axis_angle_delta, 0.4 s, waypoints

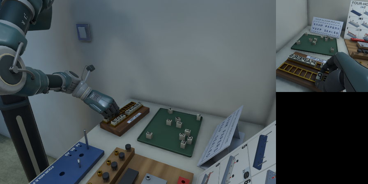R 240 -249 50, 51 11 -86, 34 -94 8, 7, tips 16 31 124, 16 61 125, 7 44 63, -11 43 56, -22 41 51. Base. Camera -39 -849 439, 51 76 -41, 82 -57 -2

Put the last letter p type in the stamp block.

position: 0.1 0.0 0.3; rotation: 0.39 0.89 -0.25 0.3; gripper: 0.0; thumb: 0.1 1.3 -0.4; index: 0.1 -1.1 -0.3; middle: 0.0 0.0 0.0; ring: 0.0 0.0 0.0; little: 0.0 0.0 0.0
base: 0.0 0.0 0.0
